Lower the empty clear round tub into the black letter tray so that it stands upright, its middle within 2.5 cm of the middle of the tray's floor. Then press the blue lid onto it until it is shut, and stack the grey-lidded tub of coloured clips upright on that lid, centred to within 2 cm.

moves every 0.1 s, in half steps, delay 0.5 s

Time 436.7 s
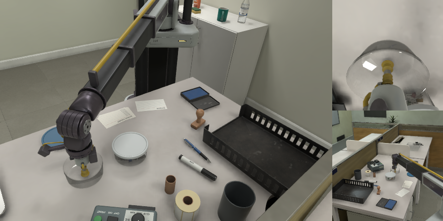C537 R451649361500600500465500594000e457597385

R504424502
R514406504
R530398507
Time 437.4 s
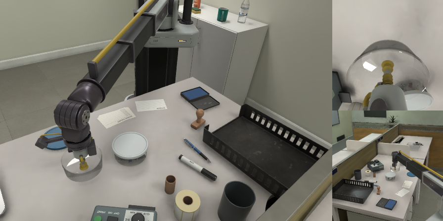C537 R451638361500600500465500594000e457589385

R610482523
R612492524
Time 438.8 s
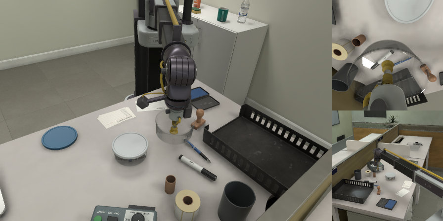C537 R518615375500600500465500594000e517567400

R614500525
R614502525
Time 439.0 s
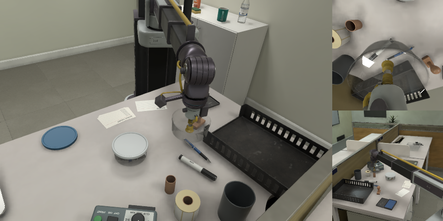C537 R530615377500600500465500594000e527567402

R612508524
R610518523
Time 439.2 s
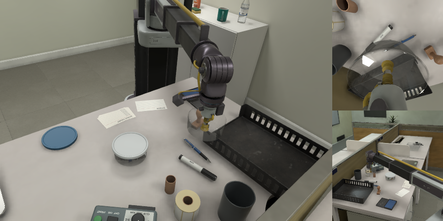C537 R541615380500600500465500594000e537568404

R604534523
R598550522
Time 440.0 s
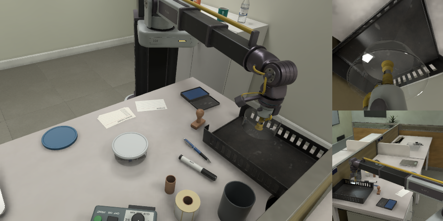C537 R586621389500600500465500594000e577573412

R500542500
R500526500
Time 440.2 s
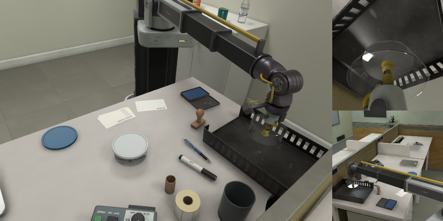C537 R593629391500600500465500594000e583581414

R500514500
hold
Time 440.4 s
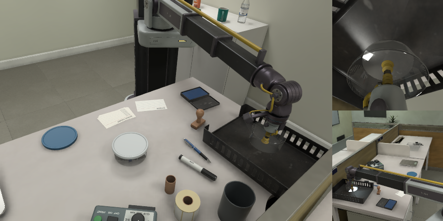C537 R595638391500600500465500594000e585588414

hold
R500502500500500500530
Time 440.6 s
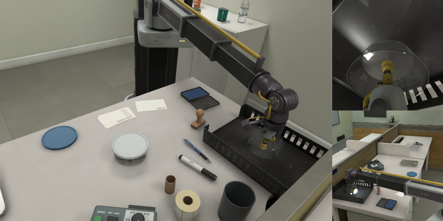C537 R595644391500600500465500594000e585594414

hold
hold
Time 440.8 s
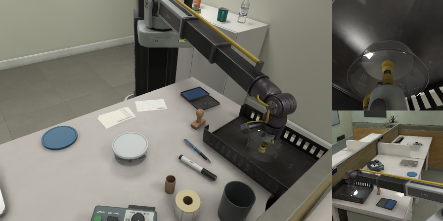C537 R595647391500600500465500594000e585596414

hold
hold
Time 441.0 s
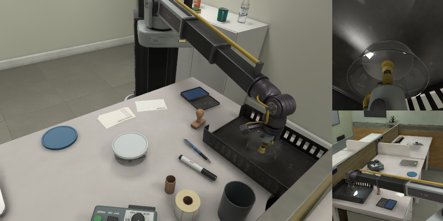C537 R595648391500600500465500594000e585597414

hold
hold
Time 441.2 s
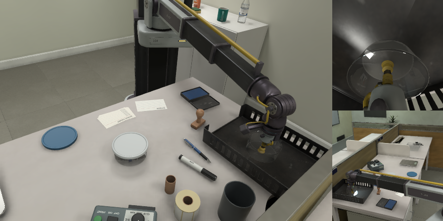C537 R595648391500600500465500594000e585597414

hold
R500484500
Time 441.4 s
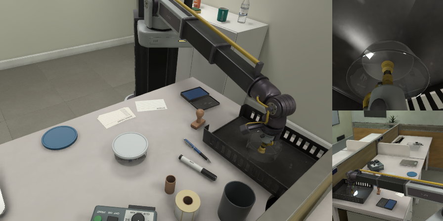C537 R595648391500600500465500594040e585597414

R500464500
R500440500
R497422501498500499500
R488406501491500496500
R473398501484500493500
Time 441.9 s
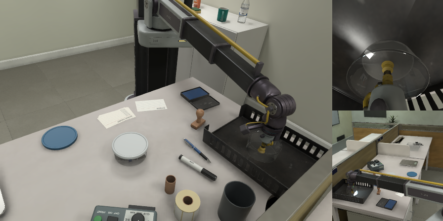C537 R595648391500600500465500594040e585597414

R449404501474500488500
R424422503466500487500
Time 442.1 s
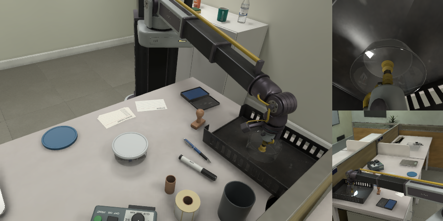C537 R596646391500600500465500594040e585594414

R405446506464500488500
R395464505463500490500
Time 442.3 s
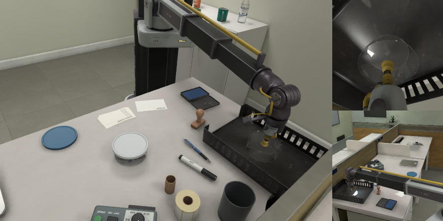C537 R596639391500600499465500594040e585587414

R389482503464500492500
R385490503465500495500
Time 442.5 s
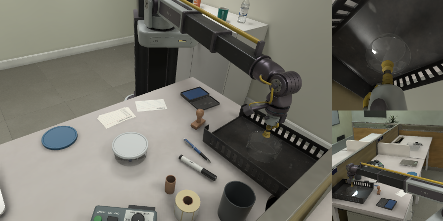C537 R593627391502600494465507593040e582578417

R384496505470502498500
R381500506478502501500
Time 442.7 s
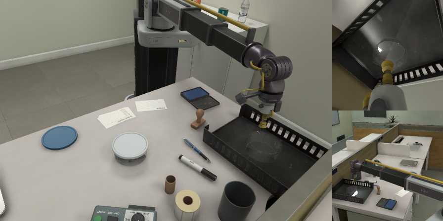C537 R586618391507598483466519592040e573571423

R382502504487502505500
R382502504494502508500
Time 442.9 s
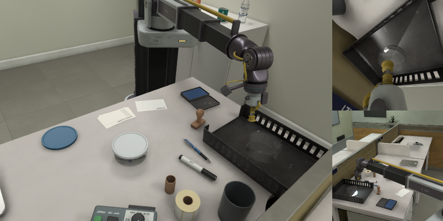C537 R578615392510596473466528590040e562569430

R384500505499504508500
R384500505500504509500
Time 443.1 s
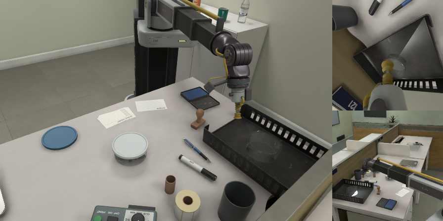C537 R564613392512590459467543584040e550570436

R384500505500502509500
R384500505500502511500
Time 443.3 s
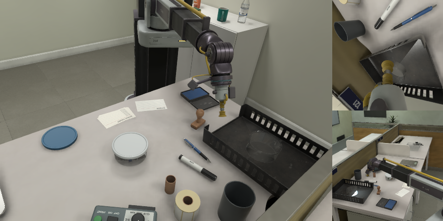C537 R552613393512586451468550580040e540572441

R382500504500502511500
R382500504500502509500
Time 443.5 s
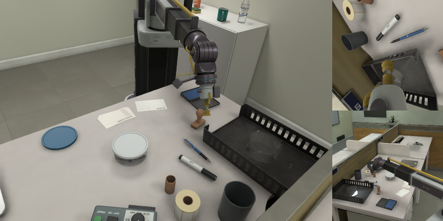C537 R539613394510585449467551579040e530573443

R384500505500504509500
R384500505500504509500
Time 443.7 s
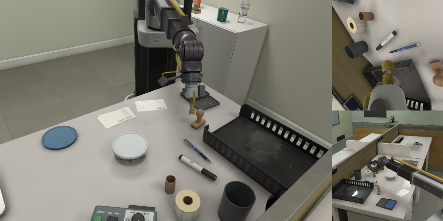C537 R530613394508585449467551580040e521572444

R382500504500502509500
R382500504500502509500
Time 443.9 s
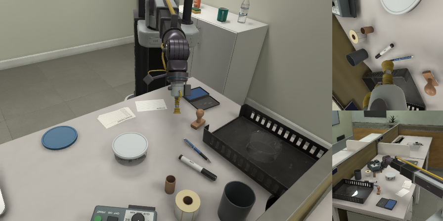C537 R515613395504586449465549580040e512572445

R386500504500504509500
R384500505503504508500
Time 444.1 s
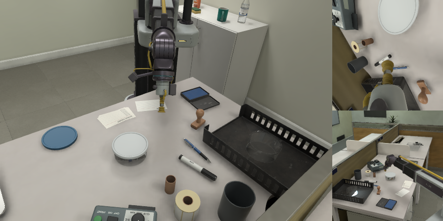C537 R503613395501586449464548580040e503572445

R382500504510502507500
R382500504517502506500
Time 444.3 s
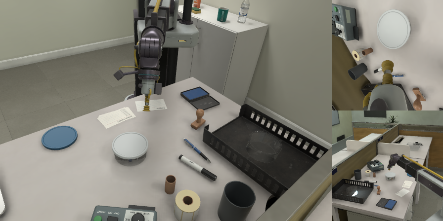C537 R492613396497586449464547581040e494572446

R384504505525502503500
R382508504531502499500
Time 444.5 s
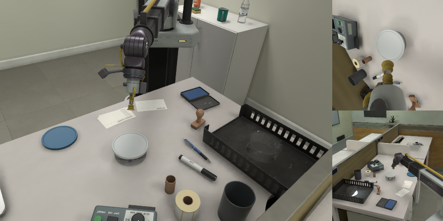C537 R482613396495586449463546581040e485572446

R386518504535500496500
R392530502538500493500
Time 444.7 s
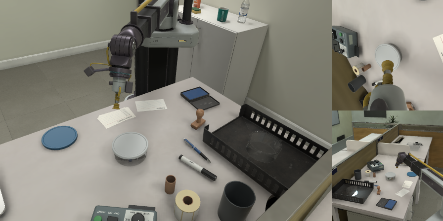C537 R468613397492586449463544582040e476572446

R404550503537500490500
R420566503535500490500
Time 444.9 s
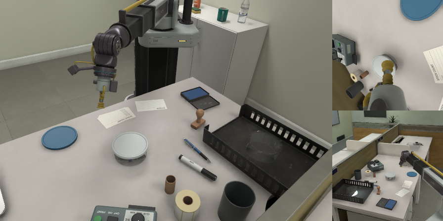C537 R456613397490588454462539584040e466571444

R444574503528500491500
R467570500520500494500
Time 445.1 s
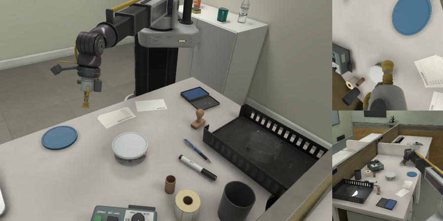C537 R444614398490593464463530588040e456570439

R487556501512502497500
R496538500507500499500
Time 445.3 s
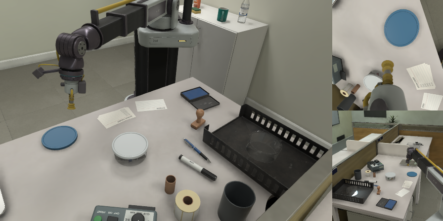C537 R432617398492597476464519591040e444571433

R500520500503500499500
hold
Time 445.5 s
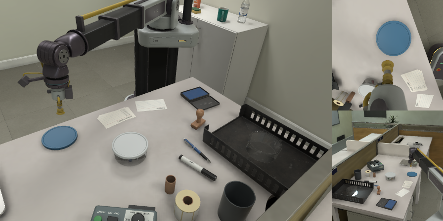C537 R424623399496599489464509593040e435575428

hold
hold
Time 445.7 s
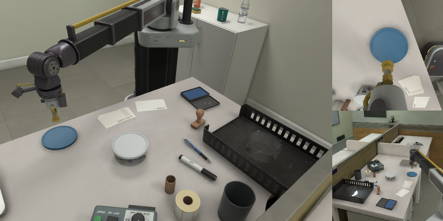C537 R420631399499600496464503593040e430582424

hold
R500518500500500500460
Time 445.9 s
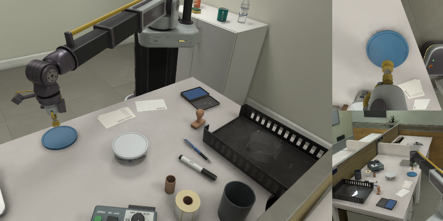C537 R419635399500600499465500594040e429586422

R500538500
R501550498
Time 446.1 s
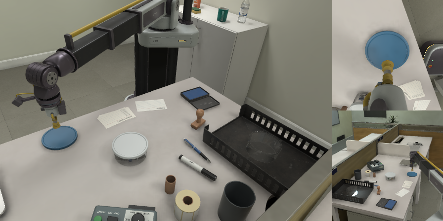C537 R419636399500600500465500594040e429586422

R501546498
R500534500
R500524500
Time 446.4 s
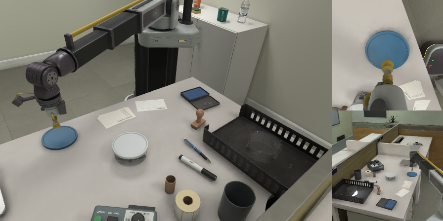C537 R419636399500600500465500594040e429586422

R500512500
R500504500
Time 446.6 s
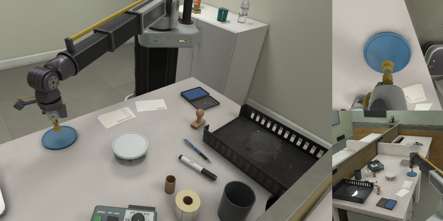C537 R419641399500600500465500594000e429590422

hold
hold
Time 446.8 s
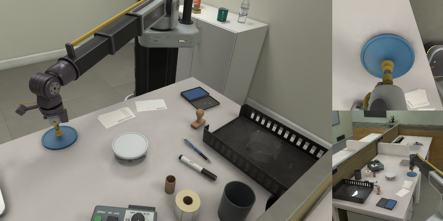C537 R419644399500600500465500594000e429594422

R500486500
R500466500
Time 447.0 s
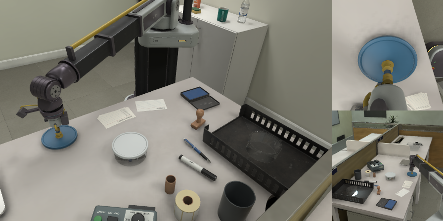C537 R419647399500600500465500594000e429596422

R502440501
R504424502498500499500
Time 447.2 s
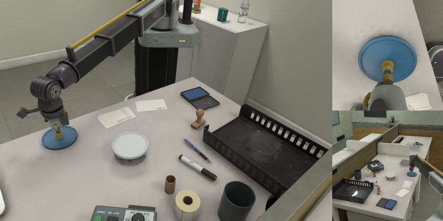C537 R419647399500600500465500594000e429597422

R515406500496500498500
R531398499496500498500
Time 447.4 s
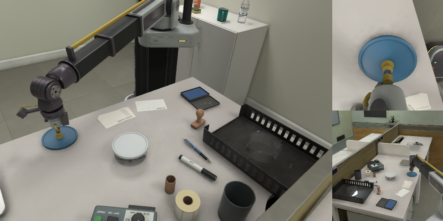C537 R419647399500600500465500594000e429596422

R558406498496500498500
R580424499496500498500
